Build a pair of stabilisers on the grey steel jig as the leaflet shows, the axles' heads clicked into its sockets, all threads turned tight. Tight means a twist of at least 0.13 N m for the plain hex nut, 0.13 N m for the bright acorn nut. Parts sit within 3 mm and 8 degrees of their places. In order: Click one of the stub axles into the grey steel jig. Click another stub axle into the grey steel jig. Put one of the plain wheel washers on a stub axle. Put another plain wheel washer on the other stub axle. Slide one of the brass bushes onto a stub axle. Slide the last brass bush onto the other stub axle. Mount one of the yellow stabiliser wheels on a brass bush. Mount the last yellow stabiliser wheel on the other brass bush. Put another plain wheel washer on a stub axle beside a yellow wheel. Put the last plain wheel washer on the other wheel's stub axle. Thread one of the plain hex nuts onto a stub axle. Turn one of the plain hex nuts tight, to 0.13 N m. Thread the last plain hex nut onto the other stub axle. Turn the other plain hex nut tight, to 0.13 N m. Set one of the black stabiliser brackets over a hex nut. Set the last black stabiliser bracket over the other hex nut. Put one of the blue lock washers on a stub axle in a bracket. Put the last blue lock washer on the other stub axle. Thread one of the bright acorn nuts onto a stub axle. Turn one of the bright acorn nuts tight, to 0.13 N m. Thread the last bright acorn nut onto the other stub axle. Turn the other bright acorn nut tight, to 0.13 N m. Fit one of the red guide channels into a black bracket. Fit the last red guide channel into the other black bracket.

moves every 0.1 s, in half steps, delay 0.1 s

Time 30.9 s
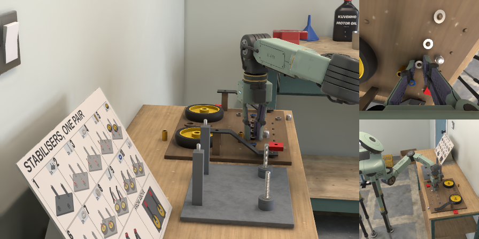C518 R551629629500600499597500523017e590570548

R500490500
R500478500
R500468496
R498452468
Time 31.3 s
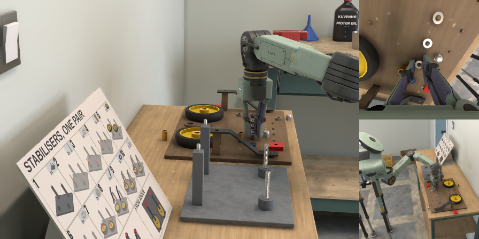C518 R551626629500600500597500523017e590569548

R495440436
R492440409
R491452392
R490460382
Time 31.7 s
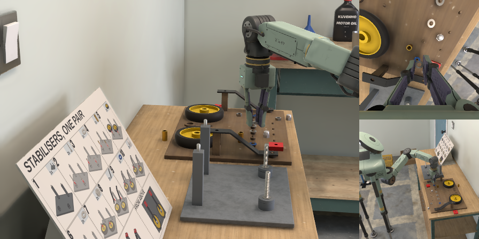C518 R550614614500600500597500523017e597565541

R490466379
R490470379
R491474380
R490478379
